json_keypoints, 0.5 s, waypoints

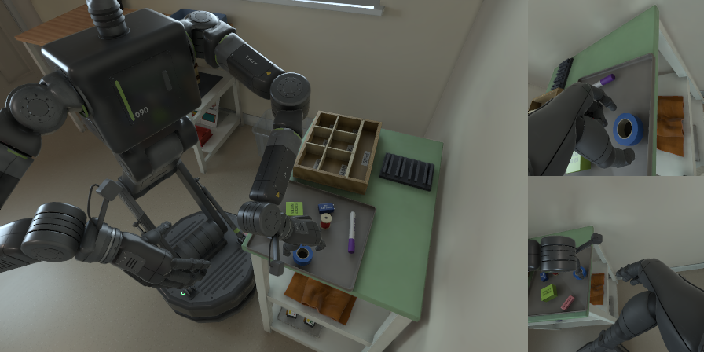R 396 -182 1030, -18 69 -70, 97 -1 -26, 96, tips 15 -12 123, 21 106 124, 4 106 125, -13 107 122, -28 104 102. L 521 51 841, -11 9 -99, -62 -78 0, 44, tips 15 -6 124, 15 -87 125, 6 -43 74, -10 -40 67, -22 -39 60. Base. Camera 739 -277 1565, -48 46 -74, 73 68 -5
{"right": {"points": [417.3, -264.6, 1114.1, 339.9, -181.2, 1044.6, 451.9, -182.9, 1014.7], "thumb": [15.0, -12.1, 123.1], "index": [21.1, 105.7, 124.2], "middle": [4.0, 106.3, 125.3], "ring": [-12.5, 106.7, 121.6], "little": [-28.1, 104.4, 102.2]}, "left": {"points": [534.5, 39.8, 960.0, 501.4, 25.5, 841.1, 541.3, 75.9, 841.3], "thumb": [15.2, -5.9, 124.3], "index": [15.4, -86.9, 125.2], "middle": [6.1, -43.5, 74.3], "ring": [-10.0, -40.2, 66.6], "little": [-21.6, -39.2, 59.8]}, "base": [0.0, 0.0, 0.000]}

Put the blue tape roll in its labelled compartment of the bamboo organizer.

{"right": {"points": [417.4, -264.4, 1114.1, 340.0, -181.1, 1044.7, 452.0, -182.7, 1014.7]}, "left": {"points": [534.2, 40.2, 942.3, 501.0, 25.8, 823.4, 541.0, 76.4, 823.6], "thumb": [14.5, -5.7, 124.2], "index": [15.4, -87.1, 125.2], "middle": [6.1, -43.5, 73.6], "ring": [-10.1, -40.2, 66.9], "little": [-21.2, -38.5, 59.3]}, "base": [-0.1, 0.1, 0.000]}
